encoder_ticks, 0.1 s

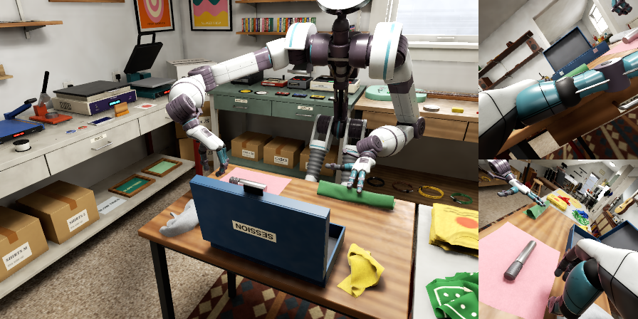R joints 86 56 -67 86 107 -70 -63, 732 -299 918, 0 0 -100, 11 99 0, 44, tips 21 26 153, 30 90 155, 6 90 154. L joints -11 18 -12 136 -30 -39 40, 454 187 771, 50 4 -87, -87 -4 -50, 119, tips 154 -2 40, 42 -178 119, 6 -187 129. Torso joints 475. Base. Camera 1655 294 1456, -80 -42 -42, -45 89 -2
3030,2681,1288,3026,3268,1254,1334,44,21,26,153,30,90,155,6,90,154,1919,2248,1912,3591,1707,1605,2504,119,154,-2,40,42,-178,119,6,-187,129,475,0,0,2048

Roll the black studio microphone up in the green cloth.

3030,2681,1288,3026,3268,1254,1335,44,21,26,153,30,90,155,6,90,154,1934,2264,1908,3600,1732,1579,2491,119,155,-2,39,38,-179,118,6,-187,129,475,0,0,2048
